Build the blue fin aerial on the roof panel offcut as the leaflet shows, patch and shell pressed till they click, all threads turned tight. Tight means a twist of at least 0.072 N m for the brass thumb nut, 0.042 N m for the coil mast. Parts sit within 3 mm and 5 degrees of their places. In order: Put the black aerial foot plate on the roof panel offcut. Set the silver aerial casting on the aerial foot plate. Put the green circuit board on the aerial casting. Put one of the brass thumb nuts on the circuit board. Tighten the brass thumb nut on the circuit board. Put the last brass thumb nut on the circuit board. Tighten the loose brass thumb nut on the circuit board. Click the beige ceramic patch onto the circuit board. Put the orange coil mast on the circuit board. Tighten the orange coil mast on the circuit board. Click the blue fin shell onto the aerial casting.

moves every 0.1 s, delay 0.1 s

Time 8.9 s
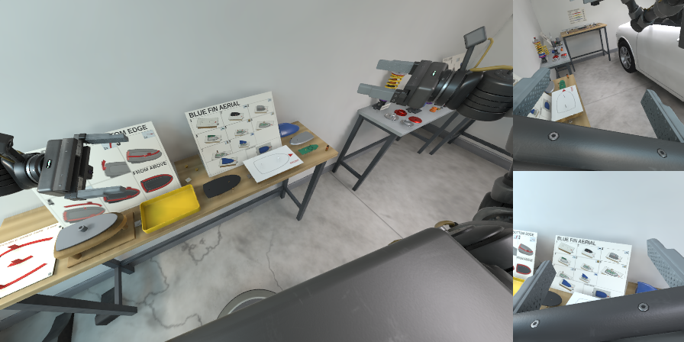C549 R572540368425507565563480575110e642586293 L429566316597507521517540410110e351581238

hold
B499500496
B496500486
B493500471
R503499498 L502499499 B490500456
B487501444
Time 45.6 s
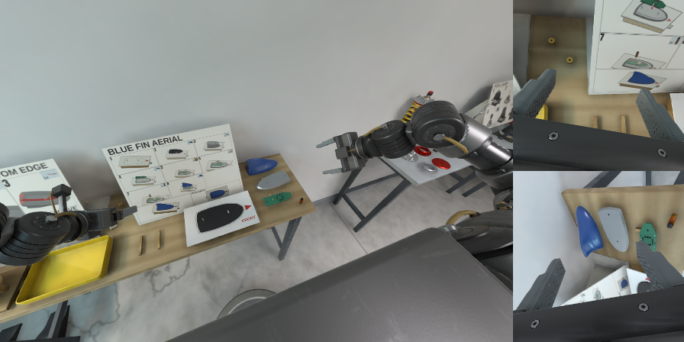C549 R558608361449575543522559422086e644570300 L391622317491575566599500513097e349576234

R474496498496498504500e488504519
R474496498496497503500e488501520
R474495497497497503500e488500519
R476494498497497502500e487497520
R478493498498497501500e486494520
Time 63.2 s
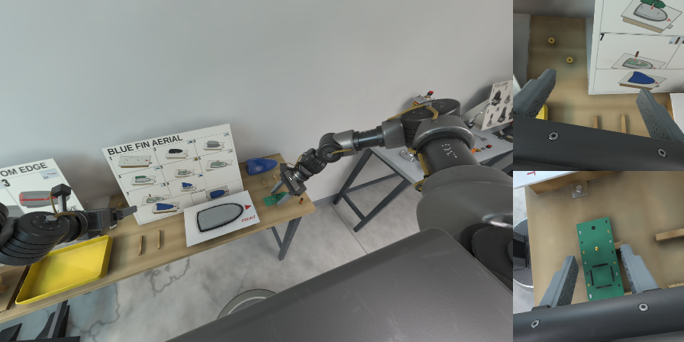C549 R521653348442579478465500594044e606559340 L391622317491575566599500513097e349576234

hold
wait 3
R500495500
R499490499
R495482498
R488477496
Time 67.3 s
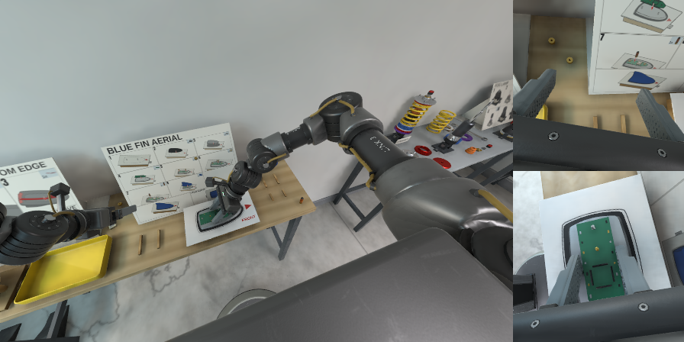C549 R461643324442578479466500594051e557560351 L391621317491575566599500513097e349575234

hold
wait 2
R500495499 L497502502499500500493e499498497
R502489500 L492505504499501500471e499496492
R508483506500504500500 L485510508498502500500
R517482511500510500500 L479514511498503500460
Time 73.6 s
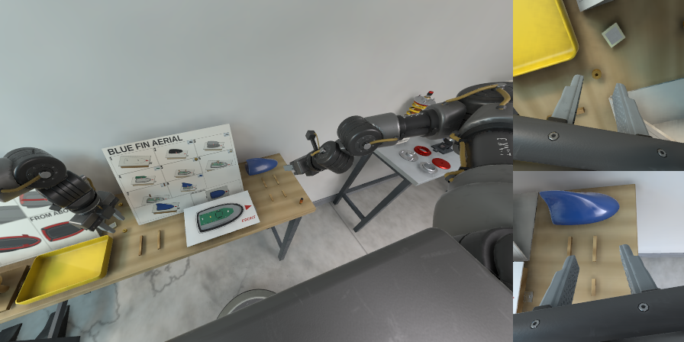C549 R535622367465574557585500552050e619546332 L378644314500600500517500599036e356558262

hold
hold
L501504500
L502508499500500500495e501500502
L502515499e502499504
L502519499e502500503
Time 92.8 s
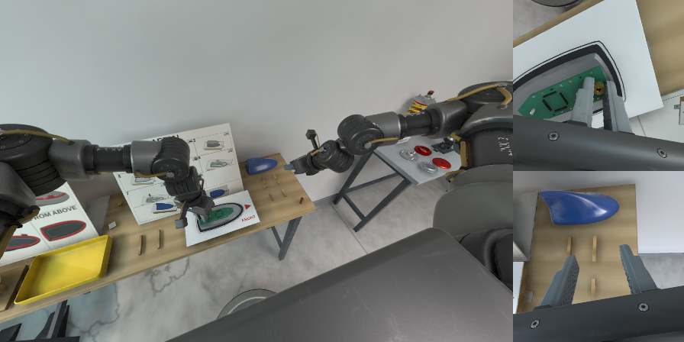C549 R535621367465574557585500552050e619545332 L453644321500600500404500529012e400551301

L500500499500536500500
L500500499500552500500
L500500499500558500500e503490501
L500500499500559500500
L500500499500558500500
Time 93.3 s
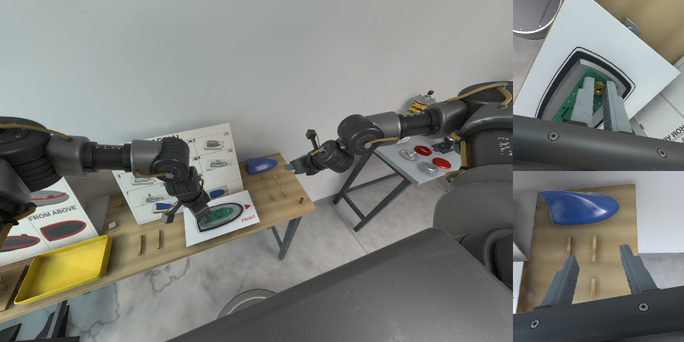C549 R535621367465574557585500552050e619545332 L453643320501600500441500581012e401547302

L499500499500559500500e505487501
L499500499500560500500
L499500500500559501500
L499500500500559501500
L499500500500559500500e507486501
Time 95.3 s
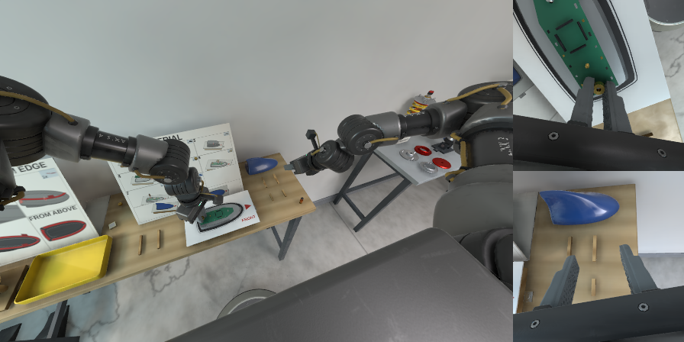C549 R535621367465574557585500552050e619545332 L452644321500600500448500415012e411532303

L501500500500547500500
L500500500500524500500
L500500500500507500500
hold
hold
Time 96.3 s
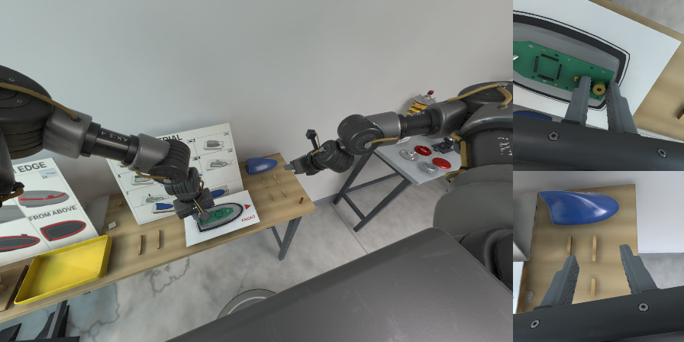C549 R535621367465574557585500552050e619545332 L452644321500600500411500454020e413530303

L500500500500464500500
L499500500501447500500
L499499499501441500500e491508499
L499500499500440500500
L500500500500440500500
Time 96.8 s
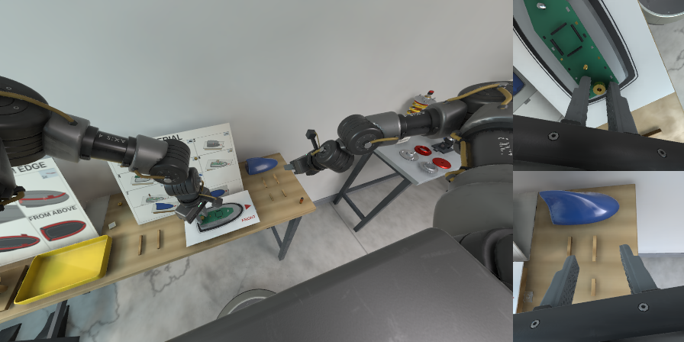C549 R535621367465574557585500552050e619545332 L452643320500600501467500406020e410533303

L500500500500440500500
L500500499500441500500e495510500
L500500499500440500500
L500500499500441500500
L500500499501441500500
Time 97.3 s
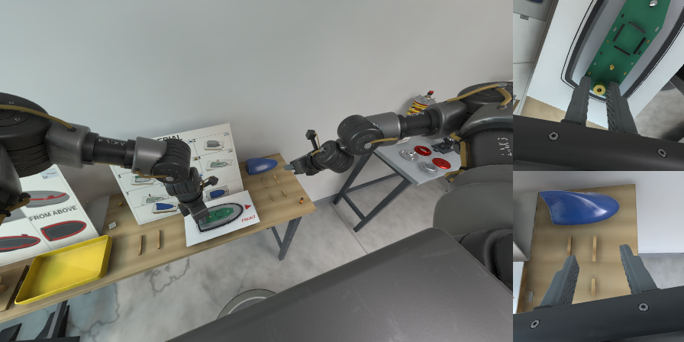C549 R535622367465574557585500552050e619546332 L452644320500600499575500434020e405540303

L500500499501441500500e495510499
L500500500500440500500
L501500500500440500500
L501500500500440500500
L500500499500440500500e497508499
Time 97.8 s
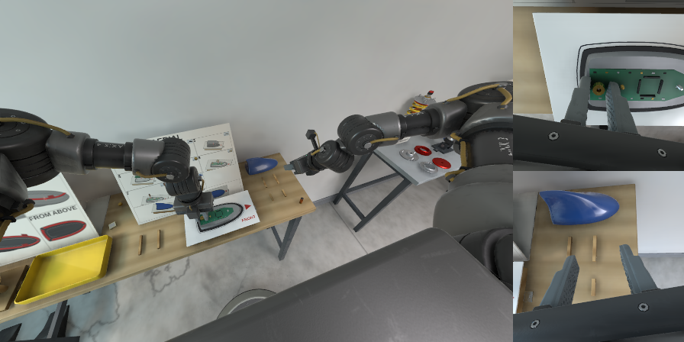C549 R535621367465574557585500552050e619546332 L452644320500600500597500524020e403545302

L500500500500441500500
L500500500500441500500
Re500500501 L501500500500441500500e498505499
L500500500500441500500e500498500
L500500500500441500500
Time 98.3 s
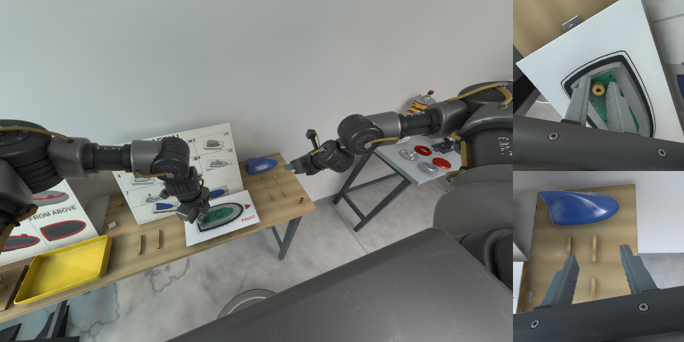C549 R535621367465574557585500552050e619545332 L453643320500600499516500599020e401549302

L500500500500440500500e500502499
L500500500500453500489e501494501
L500500500500476500500
hold
L500501500500499500500
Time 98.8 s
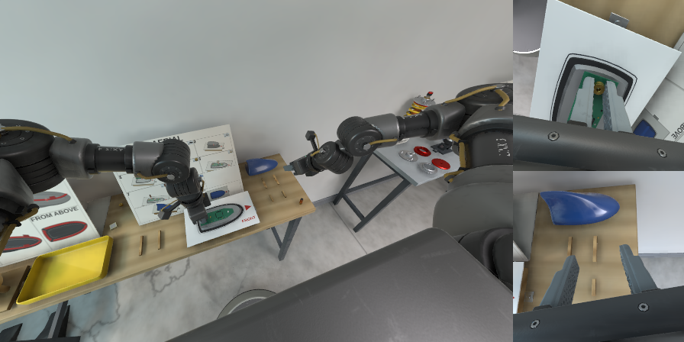C549 R535623367465574557585500552050e619546332 L453645321500600500453500589012e401549302

L500501500500513500500
L500501500500536500500
L500501500500554500500
L500501500500560500500e505488501
L500501500500560500500
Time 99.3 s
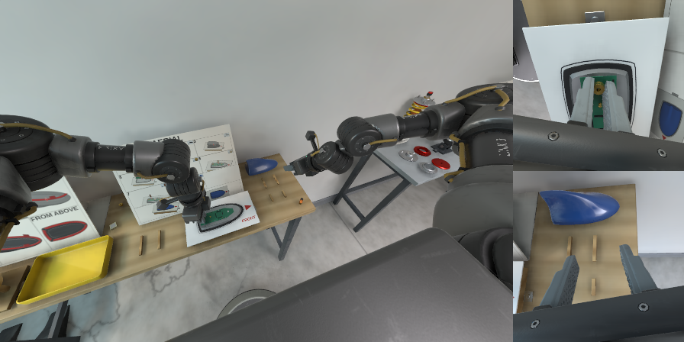C548 R535622367465574557585500552050e619546332 L453645321500600500506500600012e402547302

L500501500500559500500
L499501500500559500500e506488501
L499501500500559500500
L499501500500561500500
L499500500500560501500
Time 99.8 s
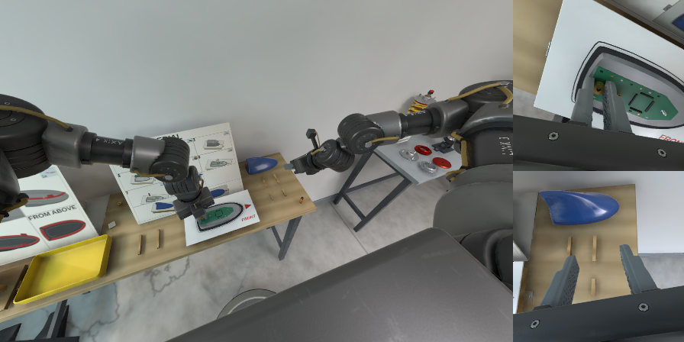C548 R535621367465574557585500552050e619545332 L452643320500600499590500543012e405539303

L499500500500560500500e511488502
L499500500500560500500
L499500501500560500500
L499500501500560500500
L499500501500561500500e503496500
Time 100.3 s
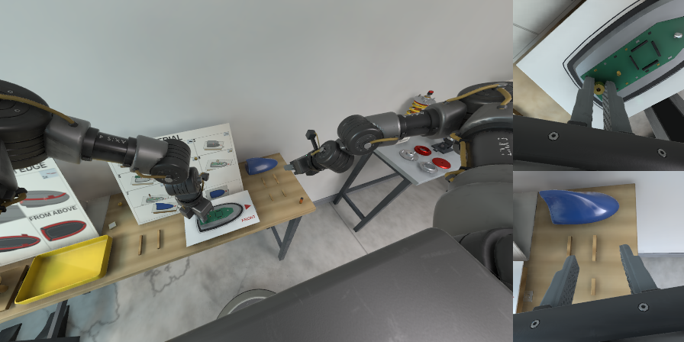C549 R535622367465574557585500552050e619546332 L452644320500600499581500441012e409534303

L499500501500560500500
L500500501500559500500e501499500
L500500501500560500500e499501500
L500500501500559500500
L500500501500560500500e498502500
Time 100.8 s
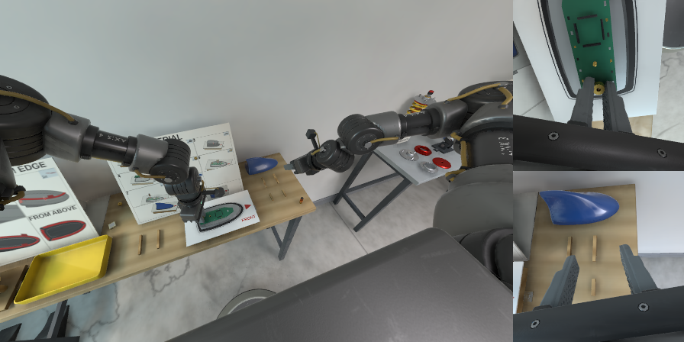C549 R535621367465574557585500552050e619545332 L452643320500600500487500401012e410533303

L500500501500560500500
L500500501500559500500
L500500501500547500500
L500500501500524500500
hold
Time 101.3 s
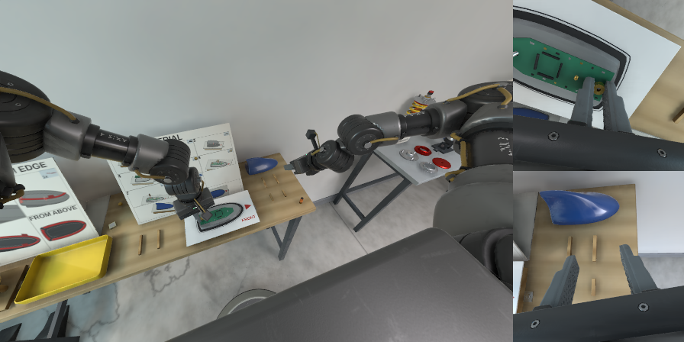C549 R535621367465574557585500552050e619546332 L452644321500600500411500454012e411531303

hold
hold
L500500501501499500508
hold
hold
hold
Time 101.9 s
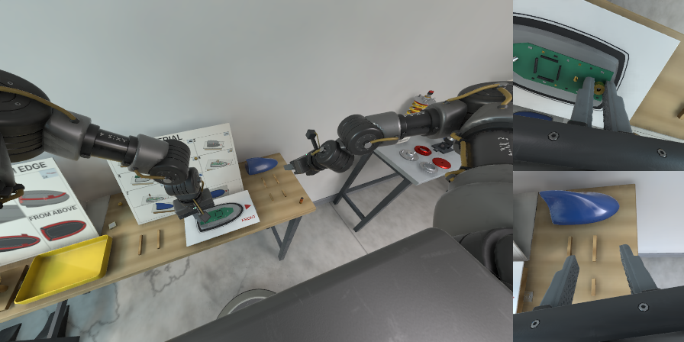C549 R535621367465574557585500552050e619545332 L452644321500600501411500455012e411531303

hold
hold
hold
L500500499
L500500499500487500500
L499500499500465500500
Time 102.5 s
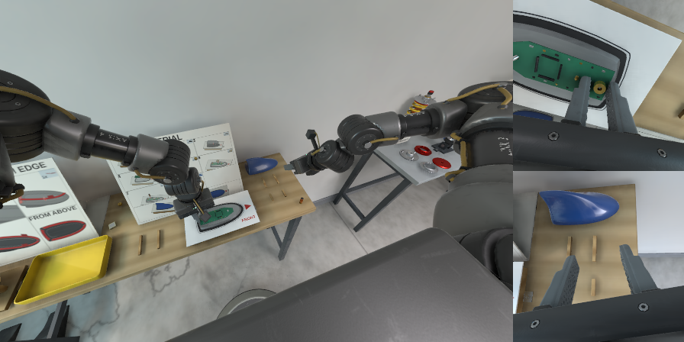C549 R535621367465574557585500552050e619545332 L452644321500600501411500454020e411531303

L499500500500448500500
L500501500500441500500
L500500500500440500500e495509500
L499500499500440500500
L500499499500440500500
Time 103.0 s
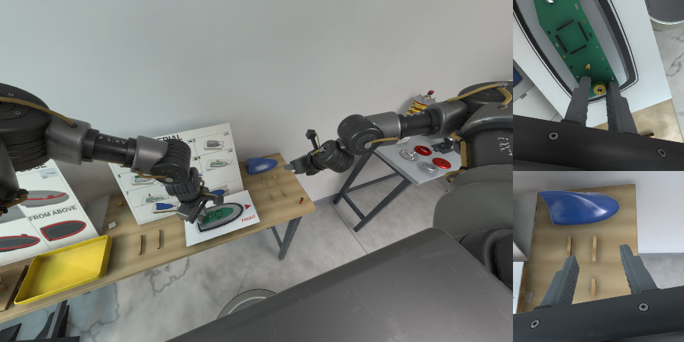C549 R535621367465574557585500552050e619546332 L452644321500600500487500401020e407537303

L500500499500440500500
L500500499501441500500
L500501500501441500500e494509499
L500500500500441500500
L500500499500440500500
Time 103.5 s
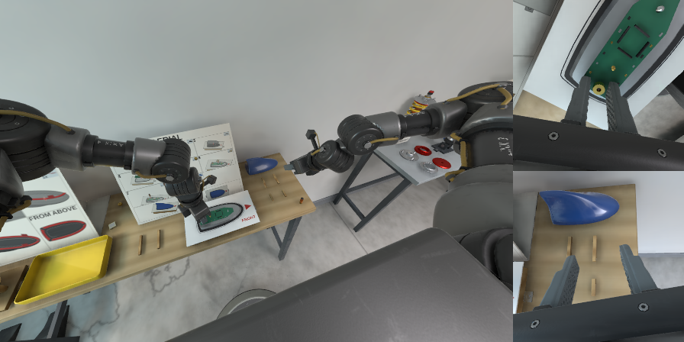C549 R535621367465574557585500552050e619545332 L452644320500600500574500432020e404541302

L501500499500440500500
L500500499500440500500
L500500500500440500500e497510499
L500500500501440500500
L501500500501441500500
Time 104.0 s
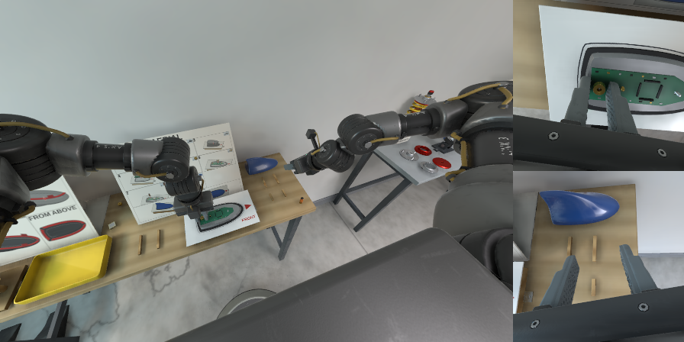C549 R535621367465574557585500552050e619545332 L452643320500600499594500533020e402547302

Re500500499 L500500499500440500500e500501500
L500500500500440500500e501495501
L500500500500440500500
L501500500500441500500e501500500
L500500501500440500500e502499500
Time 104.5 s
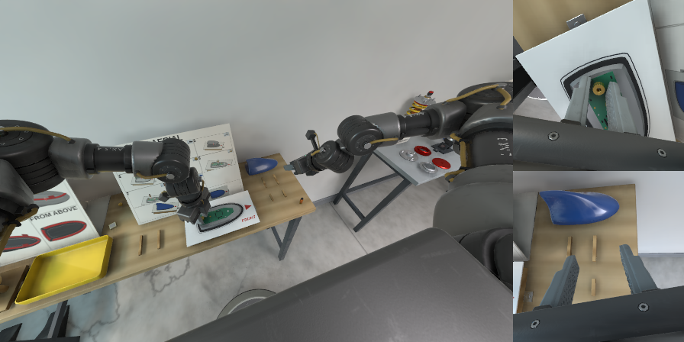C549 R535622367465574557585500552050e619546332 L453644320500600500517500599020e401550302

L500499501500454500487
L500499500500476499500
L500500499500493500500
hold
hold
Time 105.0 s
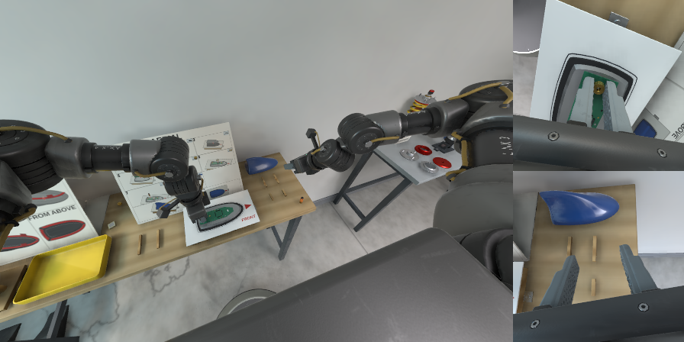C549 R535621367465574557585500552050e619545332 L453643320501600500454500589012e401549301

hold
L500500500500514500500
L500500500500537500504e502492501
L500500499500554500500
L499500499500560500500e504487501
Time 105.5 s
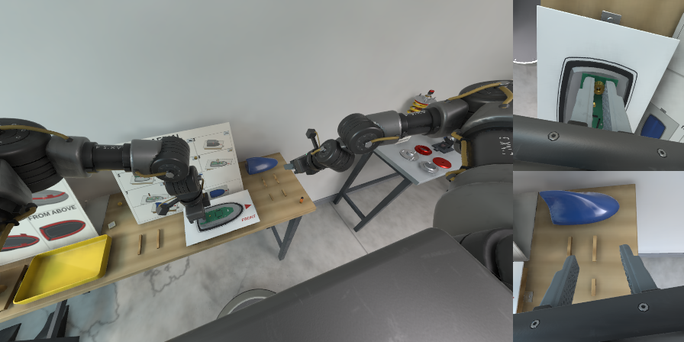C549 R535621367465574557585500552050e619545332 L453643321500600500476500597012e401548302

L499500500500561500500
L499500500500562500500
L499500500500562500500e506488501
L499500500500561501500
L499500500500562501500
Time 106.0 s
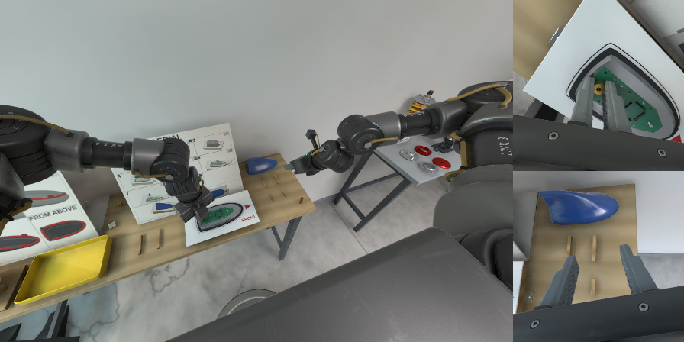C549 R535621367465574557585500552050e619545332 L453643320500600500575500566012e403542302

L499500500500561500500e507488501
L499500501500561500500
L499500501500561500500
L499500501500561500500e509488501
L499500501500561500500
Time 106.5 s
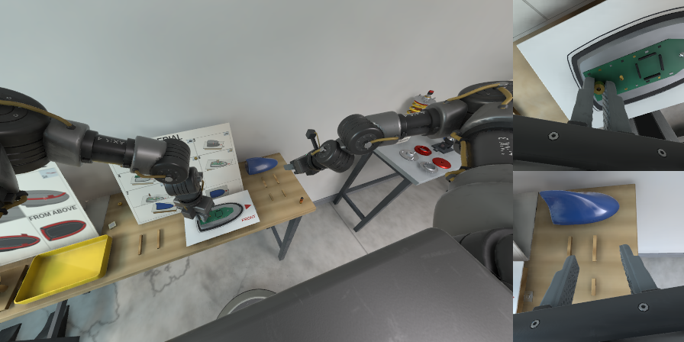C548 R535621367465574557585500552050e619545332 L452643320500600500593500462012e407536303

L500500501500561501500
L500500501500561501500e504498501
L500500501500557500500
L500500501500549500500
L500500501500542500500e499504500
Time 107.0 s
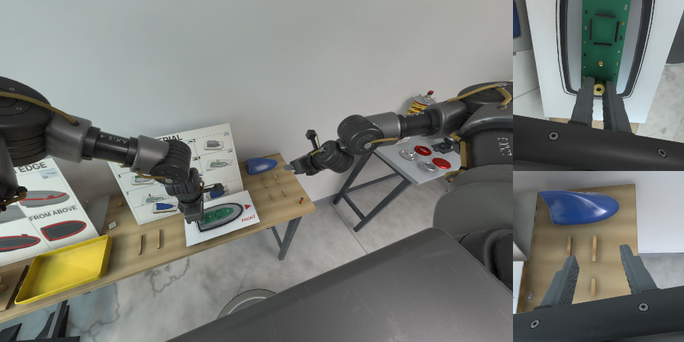C549 R535622367465574557585500552050e619546332 L452644320499600500511500401012e410533303

L500500501500536500500
L500500501500532500500
L500500501500528500500
L500500500500521500500
hold
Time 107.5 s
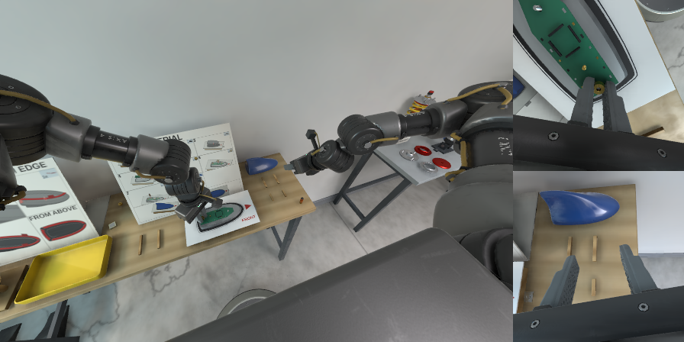C549 R535621367465574557585500552050e619545332 L452644321500600500450500413012e410532303

hold
hold
L500500500500501500500
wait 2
L500500500500501500510
L500500500500501500508
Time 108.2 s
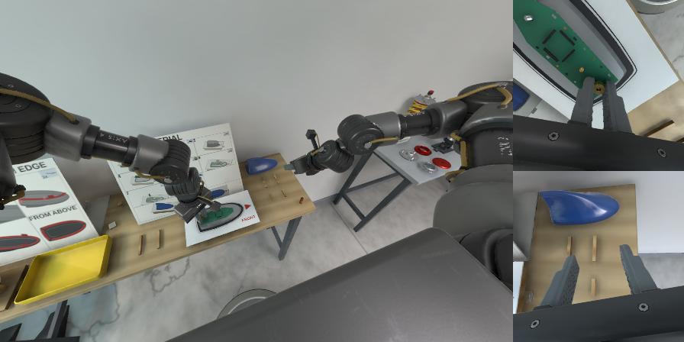C549 R535621367465574557585500552050e619545332 L452644321500600500442500418012e411532303

hold
hold
L500500500
hold
hold
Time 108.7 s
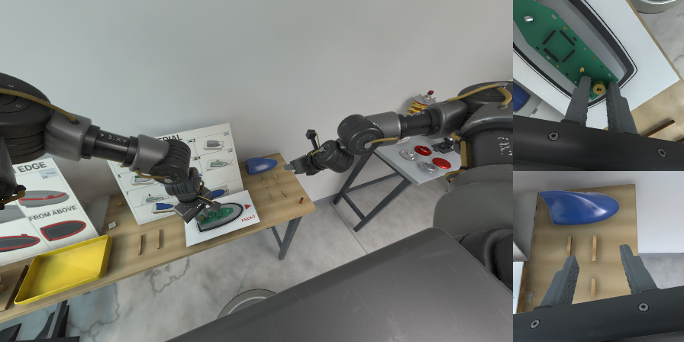C549 R535621367465574557585500552050e619545332 L452644321500600500442500419020e411532303

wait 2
L500495500
L499490500500499499500
L493485499501494498500
L485483499501487496503
L474486499501479493500
L466492498501472490500
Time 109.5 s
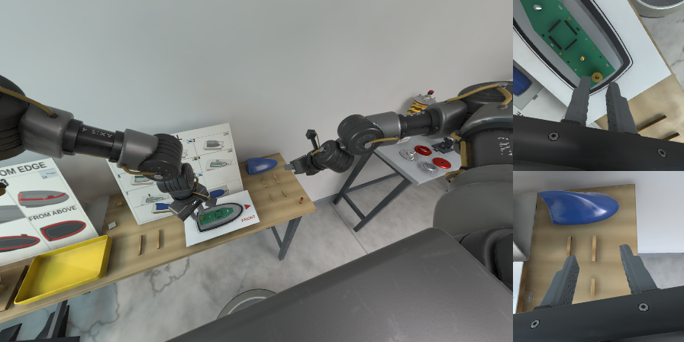C549 R535621367465574557585500552050e619545332 L449638320502600501449502414023e405528300

L461495498501469489500
L460495498502468488504
L461495499503468489500e442517458
L460495499503468489500e447519455
L460496500503469490500
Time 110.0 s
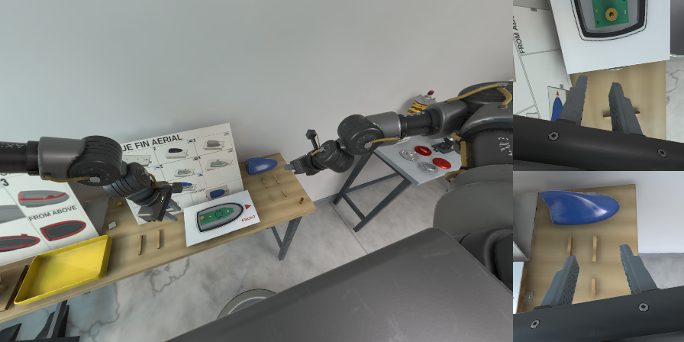C549 R535621367465574557585500552050e619545332 L430635320519598510503510401027e375532283

L459496500504468490505
L458497501505468491500
L458496502506468491500
L458497503506468492500
L458497504506468493504
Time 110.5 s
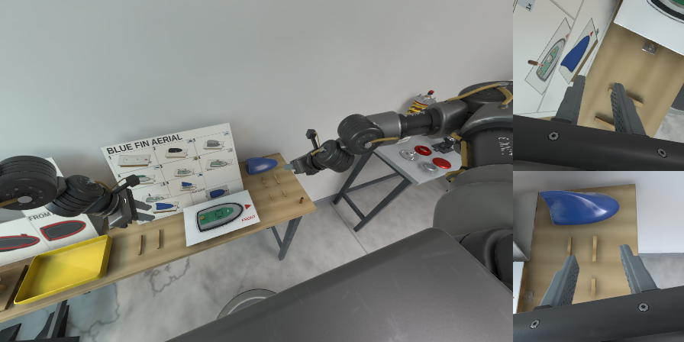C549 R535621367465574557585500552050e619545332 L407632320524591533563512423032e353541254

L458498505507468494500e485508466
L458498507508468494500
L459500509508468495500
L459502511508467496500
L461502515508467497500
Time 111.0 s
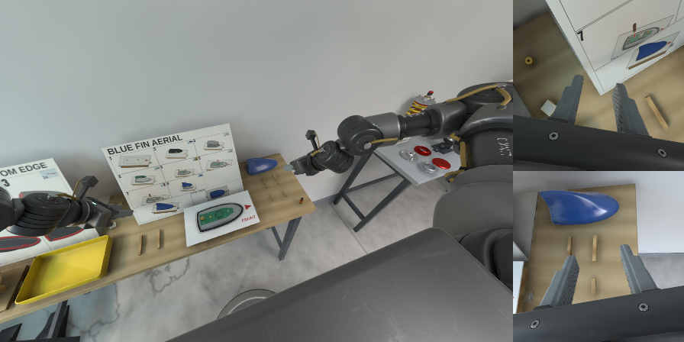C549 R535622367465574557585500552050e619546332 L385632324507584554596509473036e347547240

L463504519508467497500
L467505522508468497500e504507517
L471506523509469498500e506507524
L477506521508473499500e509507526
L483506517506478499500
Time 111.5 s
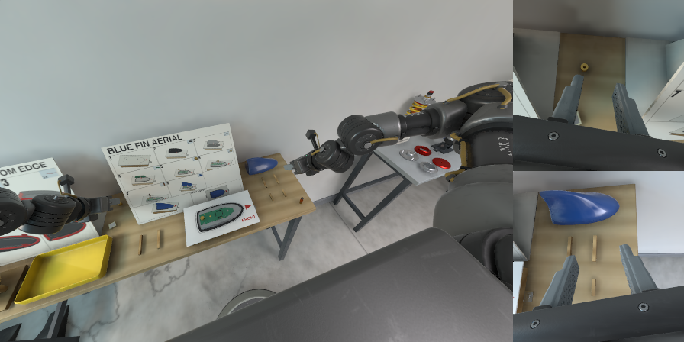C549 R535621367465574557585500552050e619545332 L367635334477575562595503531036e349551247

L488504512505484499500
L493502507503490500500
L497500503501495500500
hold
hold
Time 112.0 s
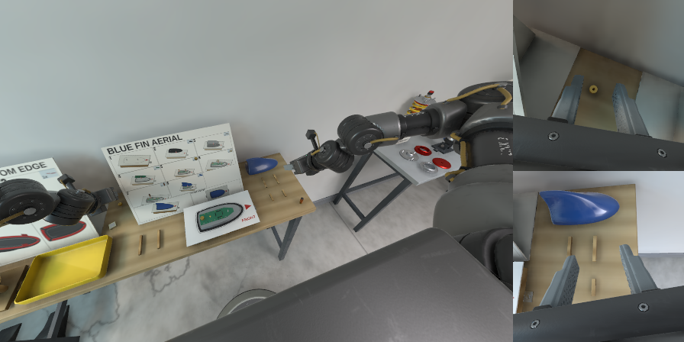C549 R535621367465574557585500552050e619546332 L362636339465572560586500550036e352552253

L500504500
L499509502500501500497
L498517504
L497522506
L497525506
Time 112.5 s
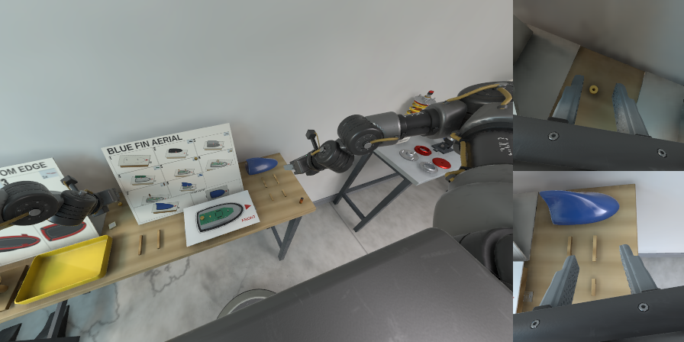C549 R535621367465574557585500552050e619546332 L362640339466572560587500550033e352555254

L496524506
L497520505
L498515503e504507506
L499511502
L500508501
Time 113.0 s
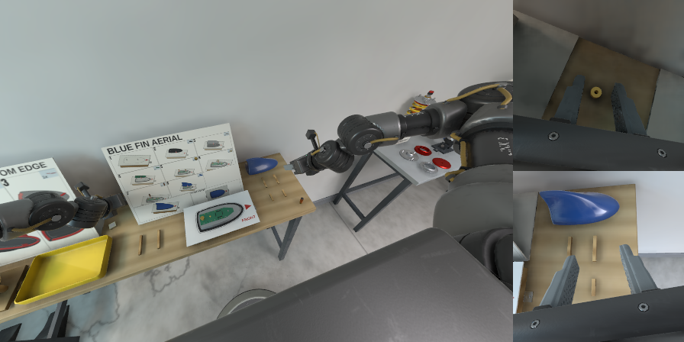C549 R535621367465574557585500552050e619546332 L360651342466572560587500550033e354561257

L500505501
hold
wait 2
L500499500500500500476
hold
L500500500
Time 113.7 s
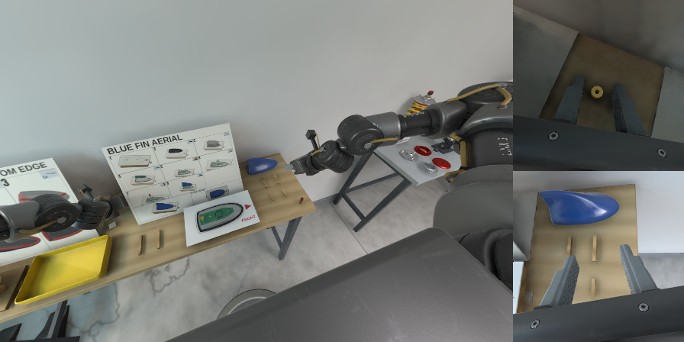C549 R535622367465574557585500552050e619546332 L360653343466572560587500550033e355563258

hold
hold
hold
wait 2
L500495499
L501489498
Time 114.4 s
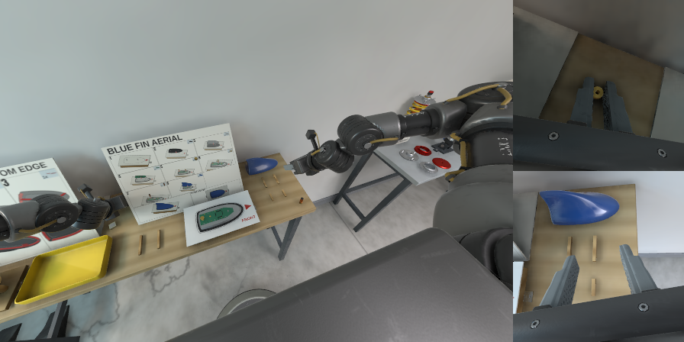C549 R535622367465574557585500552050e619546332 L360653343466572560587500550013e355563258

L506480493500501500500
L512475485500504500500
L522474475499507500500
L531476466499509500500e488484477
L537478464499510500500e491485480
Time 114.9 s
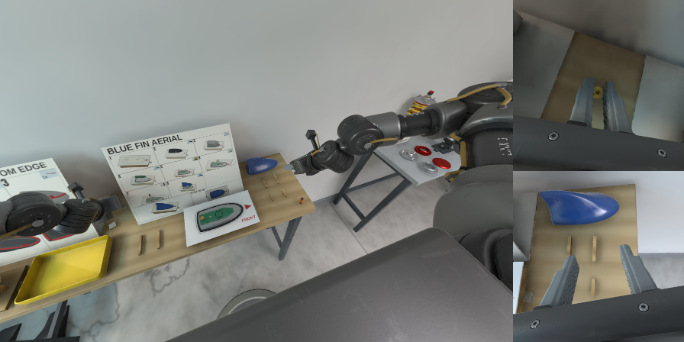C549 R535622367465574557585500552050e619546332 L367642335470573562590500543013e351557252

L542480467499512500500
L548483475499513500500
L553488483499513500500
L558492494500512500500e513494532
L560496501500512500500e519495544
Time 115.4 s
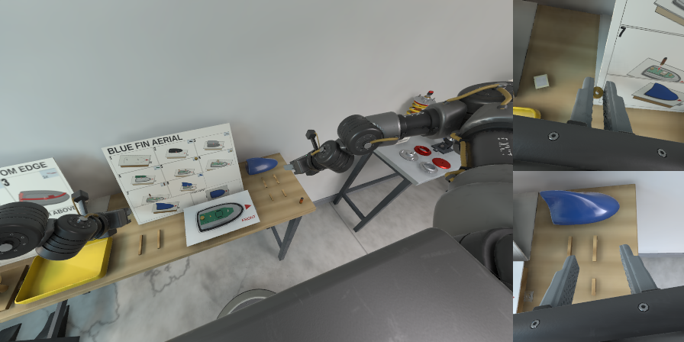C548 R535621367465574557585500552050e619546332 L394633322485573567598501521013e351551252

L559500507500512500500e525497548
L559502509500511499500
L559503510500511499500
L558503510500511499500
L558503510500511499500e542498547
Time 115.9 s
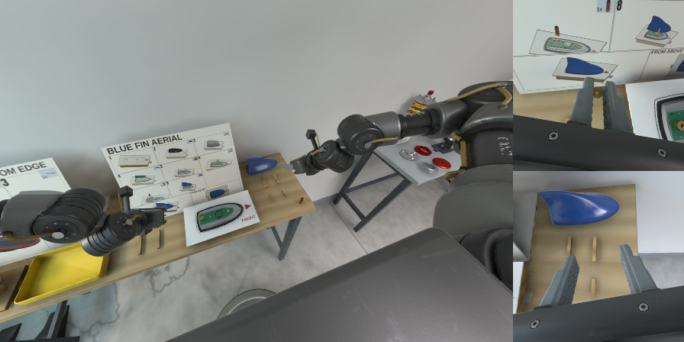C549 R535621367465574557585500552050e619545332 L422634325498573568600500503013e363550272

L558504509500510500500e548498546
L558504507500510500500e549500542
L559504506501509500500e551505536
L559507503501509500500e553507532
L557505503501509500500e551505527
